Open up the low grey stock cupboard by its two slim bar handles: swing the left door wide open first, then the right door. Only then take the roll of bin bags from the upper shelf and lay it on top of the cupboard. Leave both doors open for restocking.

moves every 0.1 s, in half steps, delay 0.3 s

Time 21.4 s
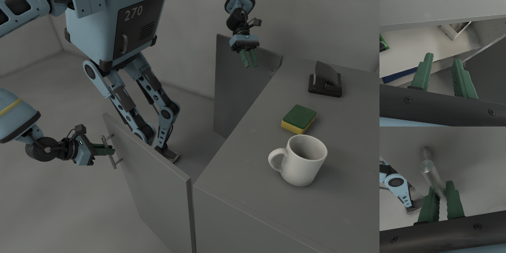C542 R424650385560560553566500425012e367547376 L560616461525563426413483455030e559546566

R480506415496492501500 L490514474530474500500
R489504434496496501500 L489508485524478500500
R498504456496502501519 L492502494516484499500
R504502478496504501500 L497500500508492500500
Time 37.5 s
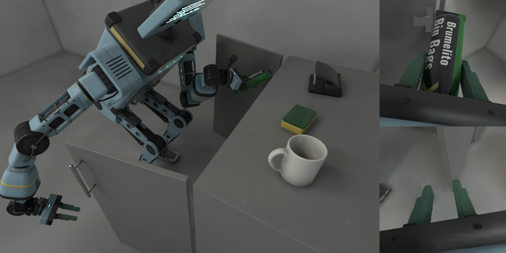C542 R372731373585553506508497400030e358636395 L570642483591533526525506403050e494681513

R499468501e491466508 Le487470528
R500464500e491462508 Le486466529
R500460500e491460508 Le486462529
R500458500e491458508 Le487462531
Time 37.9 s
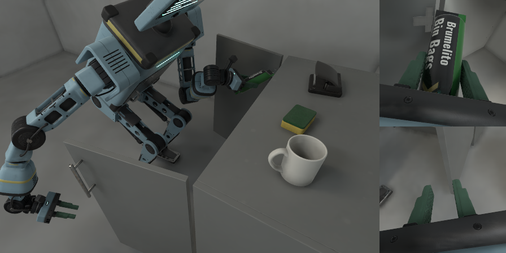C542 R373725373585553506508497400030e357629396 L570642482591533526525506403050e492676518

R500458500e491456508 Le487460528
R500458500e491458508 Le487460525
R500460500e491460508 Le490460522
R500462500e493462507 L499498499e492464521
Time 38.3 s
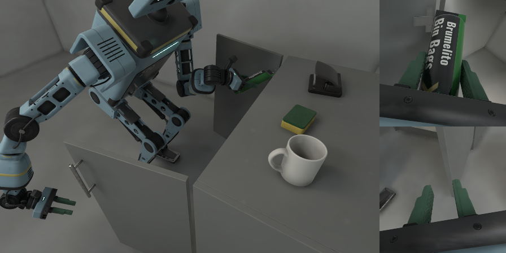C542 R373716373585553505508497400030e354620398 L570643482591533526525506403050e489668524

R500466500e493464507 Le494466517
R500470500e494468505 Le494470514
R500474500e494474505 L500498500e494476511
R500480500e496478504 Le497482508
